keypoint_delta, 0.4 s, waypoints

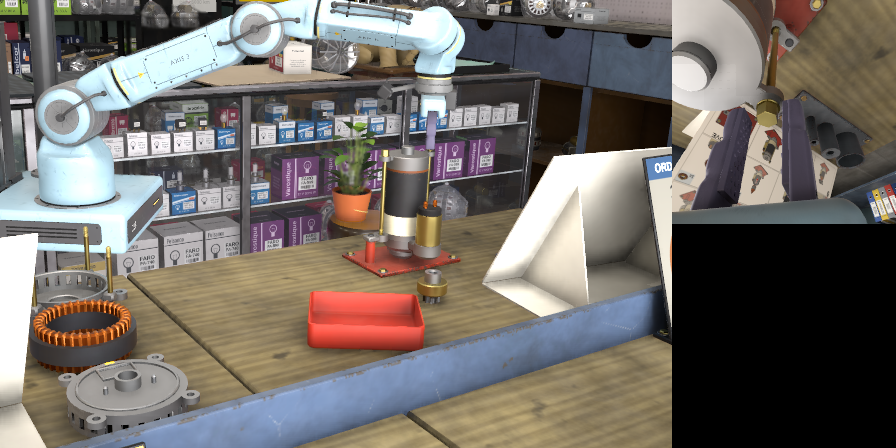R 188 299 1545, 0 100 0, 10 0 100, 24. Base. Camera 527, 1 29 96, 100 -3 0

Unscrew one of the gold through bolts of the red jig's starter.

R508501496468500519533500480 B500500500
